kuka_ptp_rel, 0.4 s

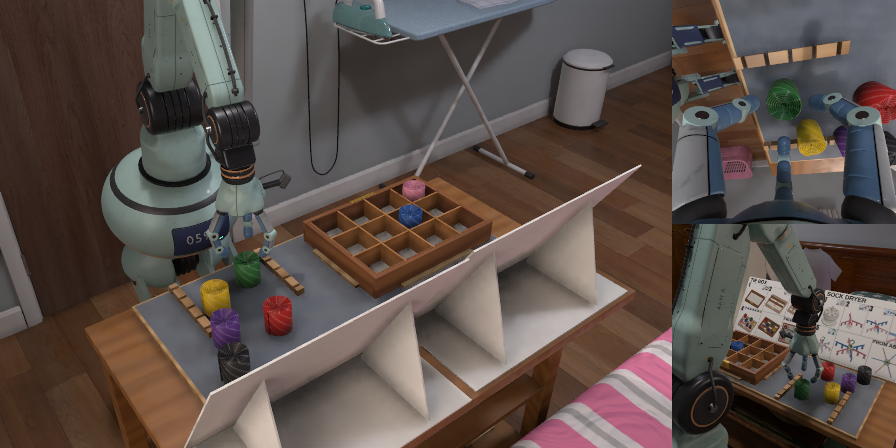R joints 7 5 126 2 39 29, 340 -43 101, 0 0 -100, 79 -61 0, 64, tips 0 -40 146, 35 20 146, -35 20 146. Torso joints 221. Base. Camera 1299 -524 869, -67 48 -56, 59 80 -1

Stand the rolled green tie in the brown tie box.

PTP_REL {A1 0.10, A2 0.18, A3 -0.01, A4 0.14, A5 -0.10, A6 -0.19}
GRIP(63.8)
